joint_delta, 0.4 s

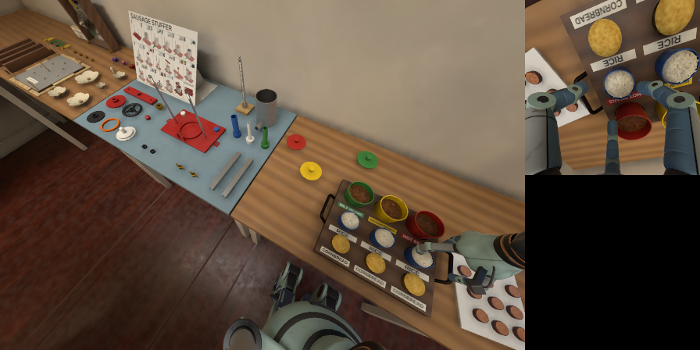R joints 27 2 127 7 41 -73, 298 -156 99, 1 -1 -100, 75 66 0, 78, tips 0 -47 146, 41 23 146, -41 23 147. Torso joints 203. Base. Camera 33 243 613, 42 24 -88, 50 -87 0

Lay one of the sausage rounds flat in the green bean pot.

R535524457505528294501t500500500i500500500m499500500 B500500500
